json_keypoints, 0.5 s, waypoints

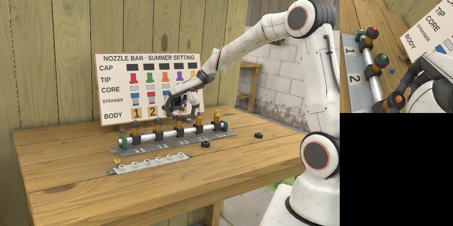R 620 -210 89, 1 2 -100, 95 32 2, 15, tips 24 40 154, 25 91 156, 9 61 95, -14 58 85, -30 58 77. Base. Camera 77 825 467, 48 -83 -29, -86 -51 5
{"arm": {"points": [618.7, -211.7, 208.5, 604.1, -215.2, 88.2, 636.9, -204.2, 88.8], "thumb": [23.6, 40.1, 154.4], "index": [24.6, 90.6, 156.1], "middle": [9.2, 61.4, 94.9], "ring": [-14.1, 57.6, 84.6], "little": [-30.1, 57.7, 76.6]}, "base": [0.0, 0.0, 0.000]}

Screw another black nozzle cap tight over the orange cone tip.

{"arm": {"points": [615.7, -208.5, 208.3, 608.3, -208.0, 88.1, 628.3, -211.8, 88.6], "thumb": [25.5, 47.8, 152.0], "index": [25.6, 83.6, 153.7], "middle": [9.2, 62.4, 89.4], "ring": [-14.7, 60.0, 80.2], "little": [-30.4, 59.3, 72.6]}, "base": [0.0, -0.1, 0.000]}
